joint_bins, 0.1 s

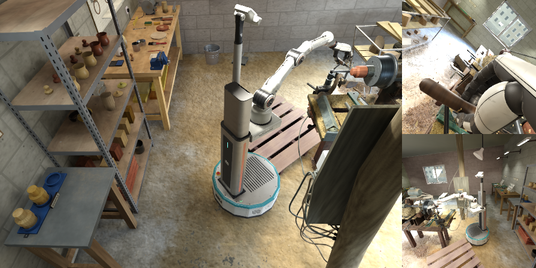R joints -10 53 44 -60 55 41, 951 32 273, 22 -20 -96, 86 -42 28, 26, tips 21 38 177, 30 86 178, 7 85 178, -17 82 172, -39 83 155. Torso joints 574. Base. Camera -965 -942 1387, 33 61 -72, 85 -53 -5

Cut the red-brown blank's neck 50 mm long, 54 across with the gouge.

128 128 128 128 128 128 20 128 128 128 128 128 128 128 128 128 128 128 128 128 128 128 128 128 128 128
